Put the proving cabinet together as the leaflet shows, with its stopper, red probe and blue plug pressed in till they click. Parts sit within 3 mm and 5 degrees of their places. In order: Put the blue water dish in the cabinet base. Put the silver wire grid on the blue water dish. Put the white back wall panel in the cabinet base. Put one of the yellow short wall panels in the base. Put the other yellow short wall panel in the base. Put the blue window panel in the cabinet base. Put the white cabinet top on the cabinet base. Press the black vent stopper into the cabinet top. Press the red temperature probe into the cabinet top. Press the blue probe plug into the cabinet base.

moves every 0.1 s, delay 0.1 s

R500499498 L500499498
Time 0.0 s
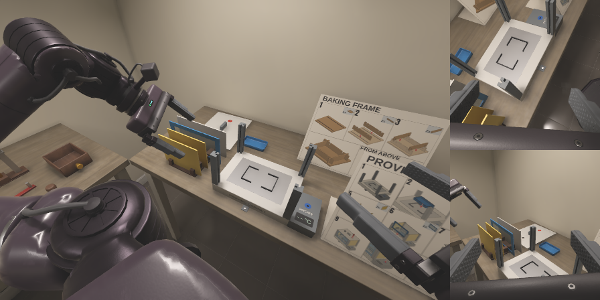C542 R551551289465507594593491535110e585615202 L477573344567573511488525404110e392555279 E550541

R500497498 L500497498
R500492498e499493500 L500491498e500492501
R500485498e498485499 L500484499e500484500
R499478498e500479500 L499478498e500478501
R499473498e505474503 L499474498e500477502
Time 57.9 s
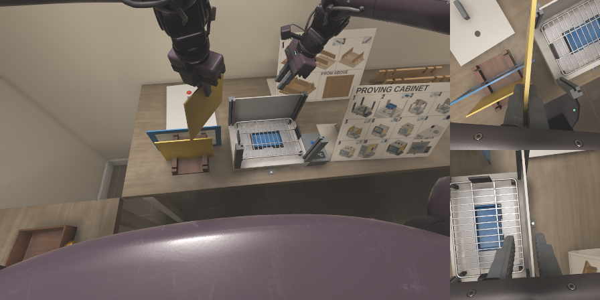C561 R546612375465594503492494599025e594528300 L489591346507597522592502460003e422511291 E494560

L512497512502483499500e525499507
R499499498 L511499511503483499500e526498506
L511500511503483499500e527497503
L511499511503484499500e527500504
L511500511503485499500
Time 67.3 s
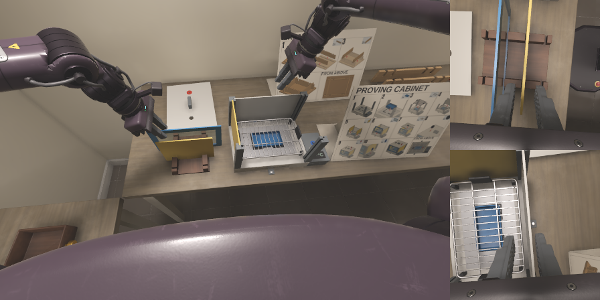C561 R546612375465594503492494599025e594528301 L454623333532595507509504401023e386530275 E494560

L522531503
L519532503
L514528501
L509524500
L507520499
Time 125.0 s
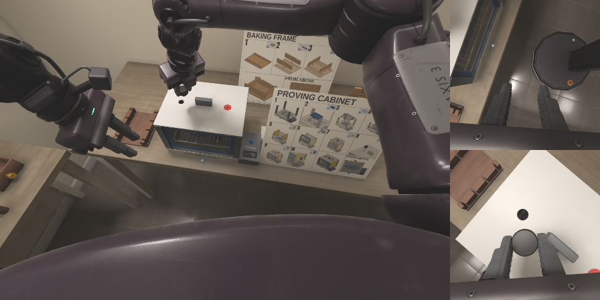C561 R465607364480594529581500558030e546532313 L450591303536593503509500400031e373532247 E494560

R500500500
hold
hold
hold
hold
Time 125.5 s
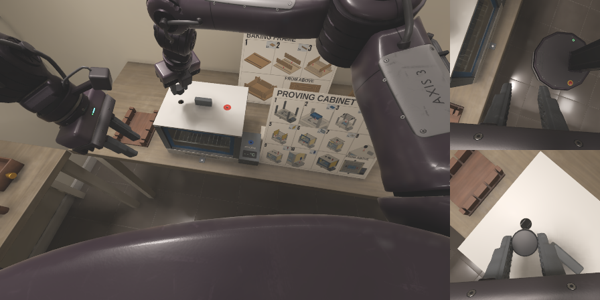C561 R464607365479593529581500558030e545533313 L449591303536593503509500400031e372532247 E494560

R502500499
R504500500
hold
hold
hold
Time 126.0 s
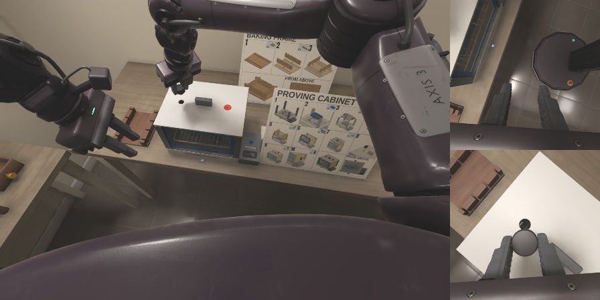C561 R464607366479593529581500558030e545533313 L449591303536593503509500400031e372532247 E494560

hold
R498509502
R495518506500501500500
R494524508
R494524508
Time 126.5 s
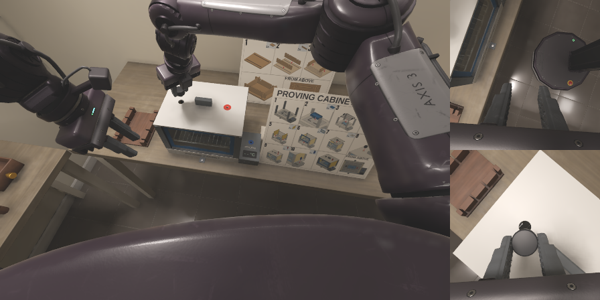C561 R462614368480594529582500558030e541537314 L449591303536593503509500400031e372532247 E494560

R496519505501500500500
R500512501
R501508499
R502507498
R502507498
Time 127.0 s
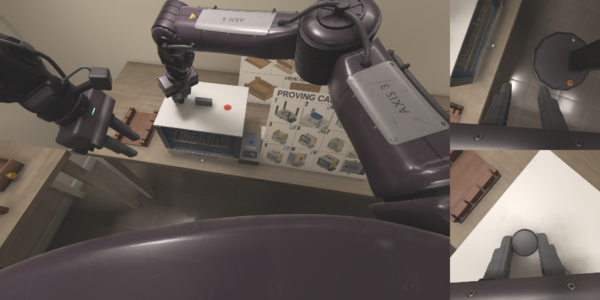C561 R461622370480593529582500558030e539541314 L450591303536593503509500400031e372532247 E494560

R502507499
hold
hold
R501504498
R501507498
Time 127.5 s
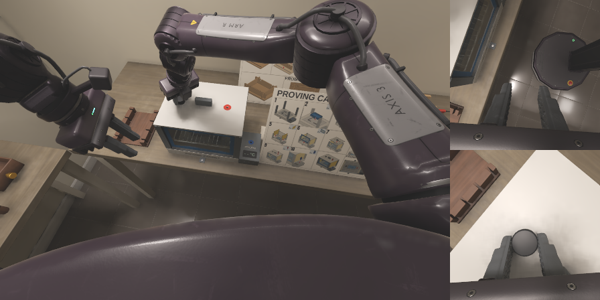C561 R461624370480593530582500558030e539542314 L449591303536593503509500400031e372532247 E494560

R501509498
R501511499
hold
R501510499
hold
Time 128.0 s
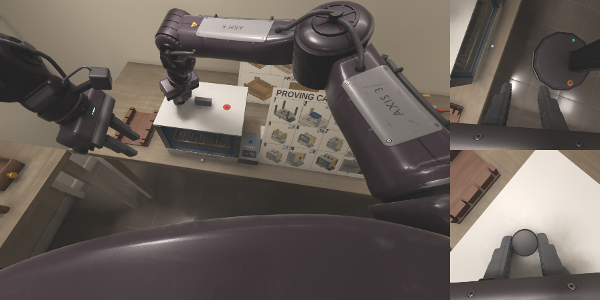C561 R460624371479593530582500557030e538543315 L449591304536593503509500400031e372532248 E494560

hold
R501508499
R501506499
R501503499
R501502499
hold
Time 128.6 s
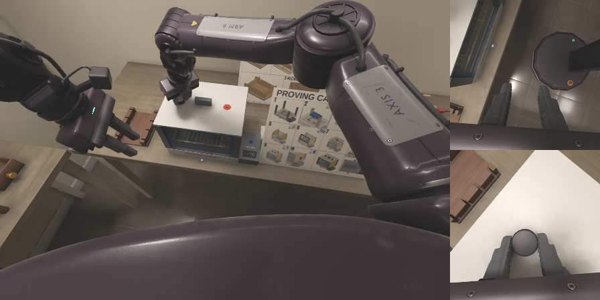C561 R460624370479593529582500558030e538542314 L449591303536593503509500400031e372532247 E494560

R501501498
hold
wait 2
R501500498500500499516
hold
hold
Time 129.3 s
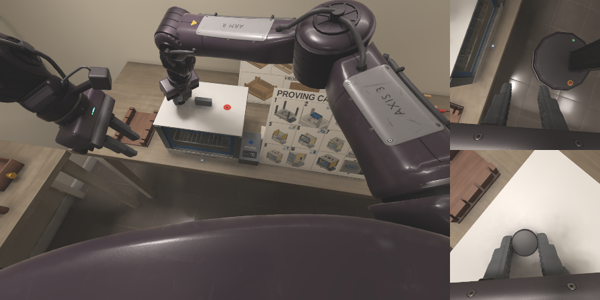C561 R461624370480594529582500557030e538542314 L449591303536593503509500400031e372532247 E494560

hold
hold
hold
hold
hold
R502499499
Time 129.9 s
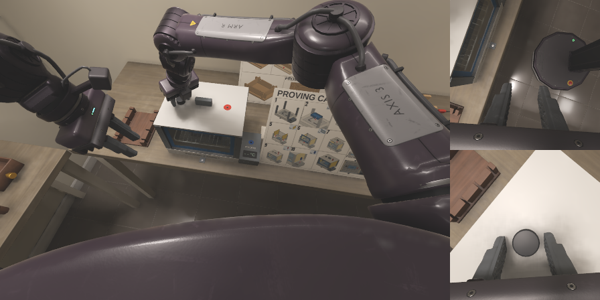C561 R461624370480594529582500557046e538542314 L450591303536593503509500400031e372532247 E494560

hold
R503498499
hold
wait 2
R504490496
R508479493 L502499500
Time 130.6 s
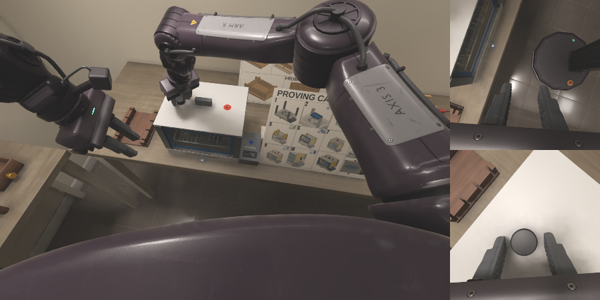C561 R461622369480594529582500557046e540541314 L450591303536593503509500400031e372532247 E494560

R516469490 L508499506
R523464489500500500495e524476499 L514500514
R532464491e530477498 L521500523
R538468493499500500492 L524500529
R540470494 L521500525
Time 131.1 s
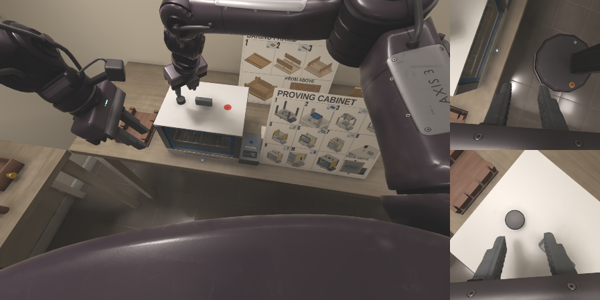C561 R473606365480593529582499557038e556530314 L456591311536593503509500400031e378525259 E494560

R540470494500500500497 L515500517
R538469493e533480490 L507500507
R538468492500500500497e531477486
R537469492e529482486
R536472493e526485485
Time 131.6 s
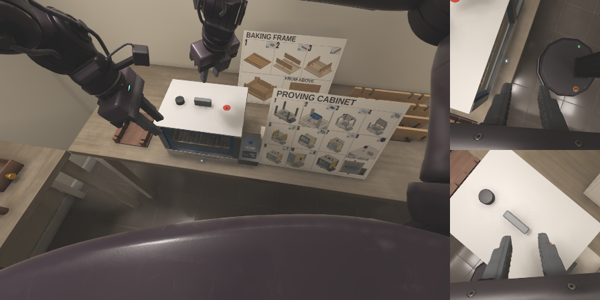C561 R495588362480593530582500557032e575520307 L461592317536593503509500400031e380524263 E494560

R529479496e518488488
R520487498
R510493499
hold
hold
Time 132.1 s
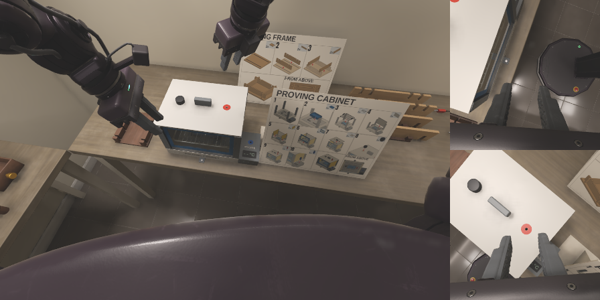C561 R504582361480593529582500557032e582516302 L460592317536593503509500400031e380524263 E494560

hold
hold
hold
L502499499
L503499499
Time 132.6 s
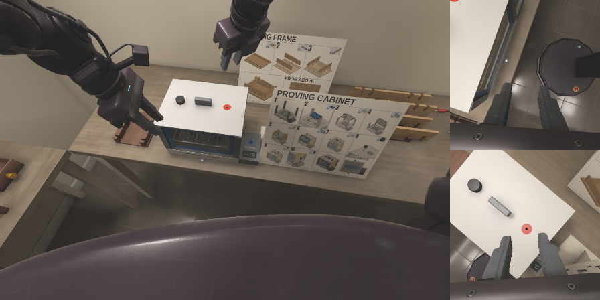C561 R504581361480593529582500557032e582516302 L460592317536593503509500400031e380524263 E494560

R500499499 L503499499
hold
hold
hold
B500499499
B501495499
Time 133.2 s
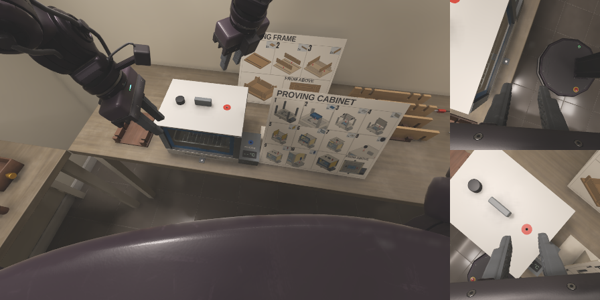C561 R503581361480593529582500557032e582516302 L461591317536593503509500400031e381524263 E494560

B503491498
R503500499 B505487496
B506483494
B507478493
B508474492
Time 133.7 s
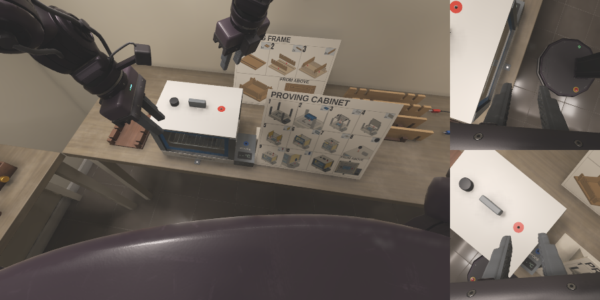C561 R504581361480593529582500557032e584516303 L462592318537593503509500400031e383524265 E494560

B509471491
B510467490
B512463489
B513460488
R503500500 B514457487
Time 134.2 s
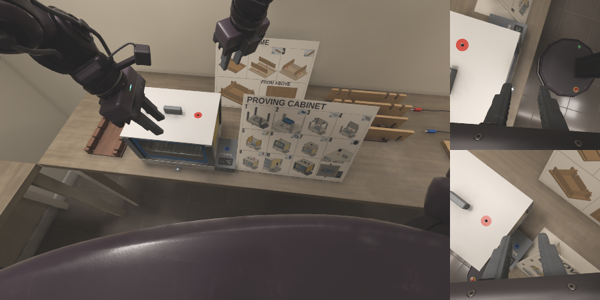C561 R504581361480593529582500557032e582516303 L461591318537593503509500400031e381524264 E494560

B515453486
B516450485
B516447484
B517444483
B518442482
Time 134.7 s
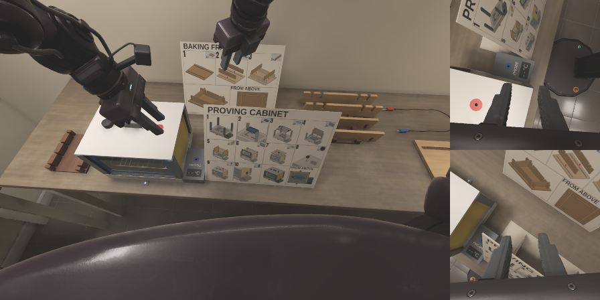C561 R504581361480593529582500557032e582516302 L461592317537593503509500400031e381524263 E494560

B519440482
B519438482
B519436481
B520434480
B521432479
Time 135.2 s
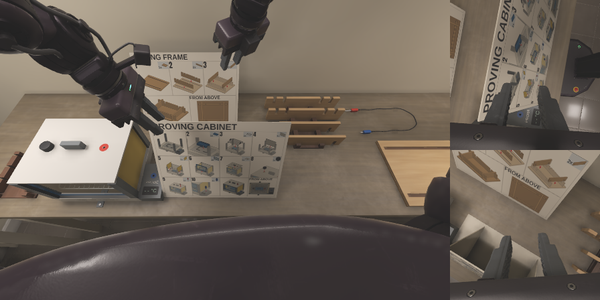C561 R504581361480593529582500557032e582516302 L461592317537593503509500400031e381524263 E494560

B521431479
L502499499 B521431479
B522431479
B522430479
B521430479
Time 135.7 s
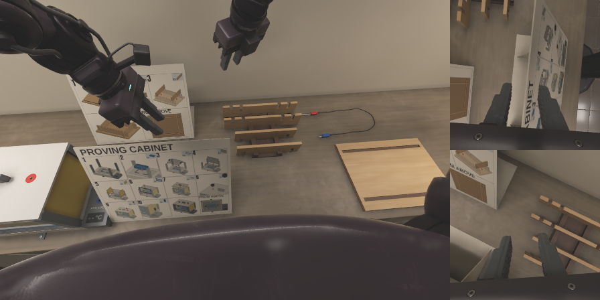C561 R503581361480593529582500557032e586516303 L461591317536593503509500400031e385524266 E494560

B521431479
B521430479
B521431479
B521432479
B521434480
